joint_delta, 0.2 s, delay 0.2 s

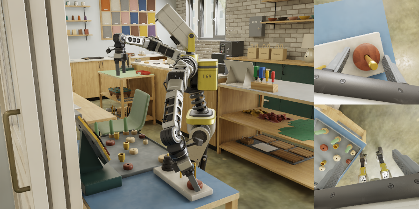R joints 113 13 -93 75 -69 98 -117, 465 -23 1183, 0 0 -100, 0 -100 0, 110. L joints 34 92 -124 40 153 -62 -61, -48 735 865, -41 -12 -91, -27 96 0, 73. Torso joints 474. Base. Camera -126 1788 1417, 19 -95 -23, -98 -19 -3

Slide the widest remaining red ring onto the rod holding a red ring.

L504497509493488492507500 B500500500
